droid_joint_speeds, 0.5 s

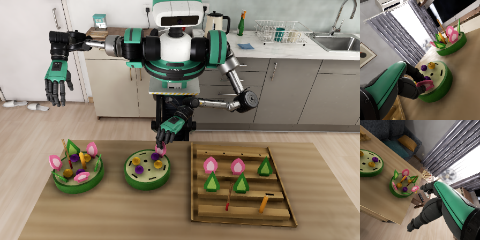R joints 101 107 -71 121 -88 75 -165, 392 -438 1093, 0 0 -100, 100 0 0, 96, tips 15 -12 123, 21 106 124, 4 106 125, -13 107 122, -28 104 102. L joints 45 32 -58 119 18 -54 35, 486 -55 913, 33 -26 -91, -70 57 -42, 5, tips 14 -34 124, 24 -54 126, 6 -54 125, -10 -42 57, -22 -41 53. Torso joints 245. Base. Camera 1265 -19 1630, -80 4 -60, 2 100 3

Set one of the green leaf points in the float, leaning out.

[0.00, 0.00, 0.00, 0.00, 0.00, 0.00, 0.00, 0.00, 0.000, 0.000, 0.000, 0.000, 0.000, 0.000, 0.000, 0.000, 0.000, 0.000, 0.000, 0.000, 0.000, 0.000, 0.000, 0.01, 0.01, 0.01, 0.02, 0.01, -0.02, 0.00, 0.83, 0.001, 0.006, 0.000, 0.000, -0.017, -0.001, 0.000, -0.019, 0.000, 0.000, 0.005, 0.015, -0.001, 0.000, 0.007, 0.000, 0.000, 0.000, 0.000]
